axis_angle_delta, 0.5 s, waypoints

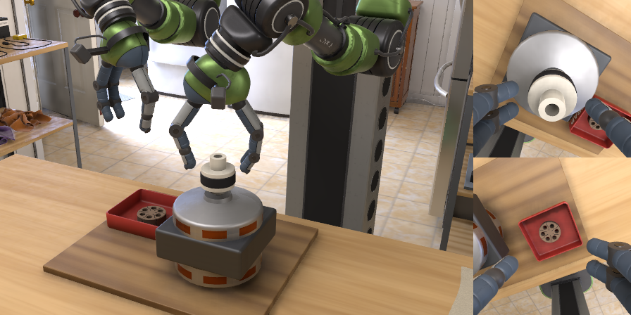R 623 -74 218, 0 0 -100, -18 -98 0, 65, tips 0 -42 145, 12 41 146, -12 40 146. L 644 116 195, 0 1 -100, 51 -86 -1, 64, tips 0 41 146, 12 -40 146, -12 -40 147. Base. Camera 1234 519 504, -78 -49 -39, -54 84 1

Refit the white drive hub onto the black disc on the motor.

right position: 0.0 0.0 0.0; rotation: 0.35 -0.16 -0.92 0.5; gripper: 6.6; thumb: 0.0 0.0 0.0; index: 0.0 0.0 0.0; middle: 0.0 0.0 0.0
left position: -2.7 3.2 5.4; rotation: -0.63 -0.23 -0.74 0.7; gripper: 6.6; thumb: 0.0 0.1 0.0; index: 0.0 -0.1 0.0; middle: 0.0 -0.1 0.0
base: 0.0 0.0 0.0
